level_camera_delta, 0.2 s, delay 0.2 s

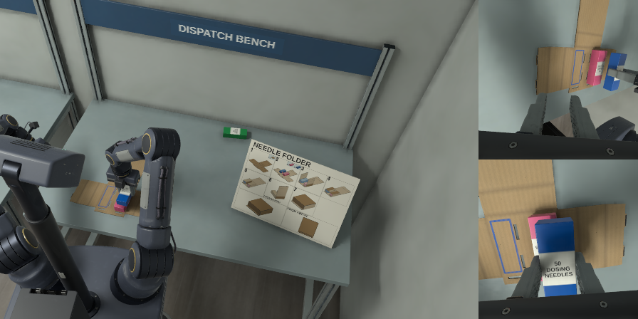R -319 1386 957, 1 100 0, 98 -1 -21, 39. L -586 1323 1011, 62 78 -12, 76 -63 -15, 29. Base. Camera 1462, 6 77 63, 100 -8 0

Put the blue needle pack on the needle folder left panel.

R421512518500498501491 L500500500 B500500500
